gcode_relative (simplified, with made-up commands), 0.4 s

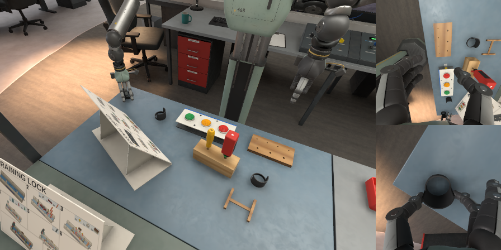R 453 -578 39, 0 1 -100, 70 72 1, 52, tips 0 -36 144, 23 95 135, 0 34 146, -23 96 135. L 444 274 320, 1 0 -100, 99 -15 1, 65, tips 0 42 145, 23 -40 147, 0 -40 147, -23 -41 147. Base. Camera 1148 154 759, -62 -28 -73, -44 90 2

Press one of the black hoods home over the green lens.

T1 G91 G1 X0.1 Y0.4 Z2.6 A0.0 B0.0 C0.0 S38.0
T1 M100 (index) 0.0 -6.8 3.5
T1 M100 (ring) 0.0 -4.9 3.2
T2 G91 G1 X0.0 Y0.0 Z0.0 A0.0 B0.0 C0.0 S65.0
